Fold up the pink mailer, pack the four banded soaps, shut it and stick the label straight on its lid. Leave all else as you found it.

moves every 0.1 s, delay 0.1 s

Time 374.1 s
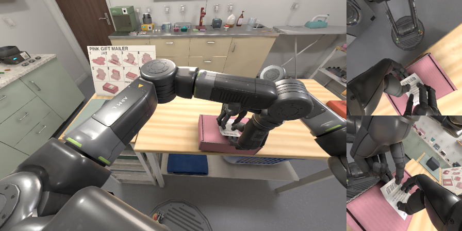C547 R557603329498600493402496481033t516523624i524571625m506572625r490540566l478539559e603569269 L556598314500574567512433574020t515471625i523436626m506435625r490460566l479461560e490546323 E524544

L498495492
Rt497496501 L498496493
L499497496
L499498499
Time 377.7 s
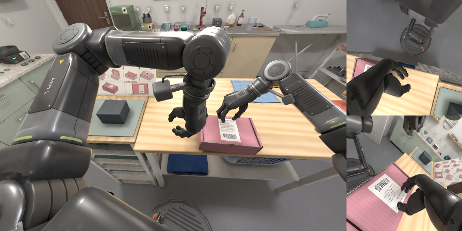C547 R558600334498600498400497494034t515522624i524571625m506572625r490540566l478539559e603566268 L499573307448574543451433556020t515471625i523436626m506435625r490460566l479461560e444527329 E524544

R495498452500513500500e537509459
R495499451500512501500e533507460
R496504466499509501500 L500499499
R498510484
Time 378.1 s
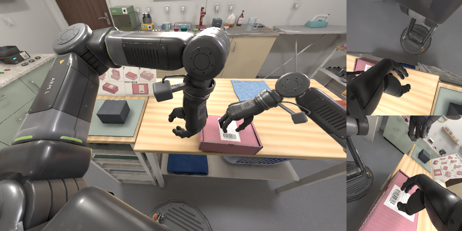C547 R556600318498600499400498509034t515522624i524571625m506572625r490540566l478539559e615569256 L499574307448574543451433556020t515471625i523436626m506435625r490460566l479461560e444527329 E524544

R499513498
R499514500
R499509500
R499503499
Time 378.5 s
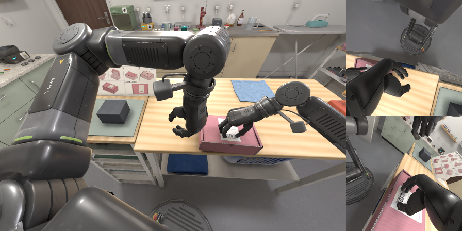C547 R556604316497600498401497512034t515522624i524571625m506572625r490540566l478539559e617571252 L500573307448574543451433556020t515471625i523436626m506435625r490460566l479461560e444527329 E524544

R500495499
R500487499500500500500
R499485500
R499490499
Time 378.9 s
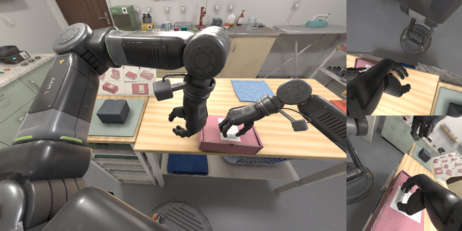C547 R556601316497600498401498512034t515522624i524571625m506572625r490540566l478539559e617571252 L500573307448574543451433556020t515471625i523436626m506435625r490460566l479461560e444527329 E524544

hold
hold
hold
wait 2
R500499499
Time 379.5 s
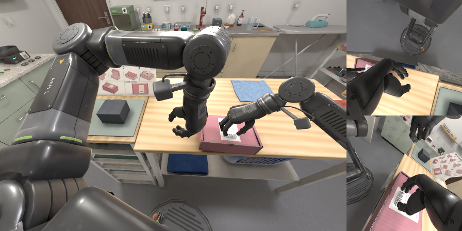C547 R556600316497600498401498512034t515522624i524571625m506572625r490540566l478539559e617570252 L500573307448574543451433556020t515471625i523436626m506435625r490460566l479461560e444527329 E524544

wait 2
R507482498501505500500 L500499499
R515467497502510500500
R530461495502510500500
R541470493e514483482
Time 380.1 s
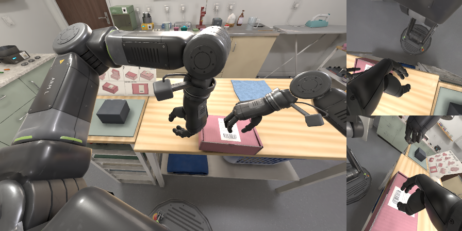C547 R560593316497600500402497519034t515522624i524571625m506572625r490540566l478539559e619568250 L500573307448574543451433556020t515471625i523436626m506435625r490460566l479461560e444527329 E524544

R549477493
R551479494
R550480493
R550479493
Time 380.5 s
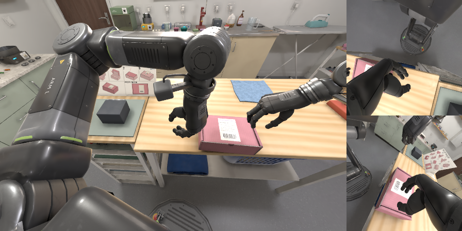C547 R575585314497600501402497522034t515522624i524571625m506572625r490540566l478539559e624563244 L500573307448574544451433556020t515471625i523436626m506435625r490460566l479461560e444527329 E524544

R550479492
R547480493500500499500
R531486495
R513494498
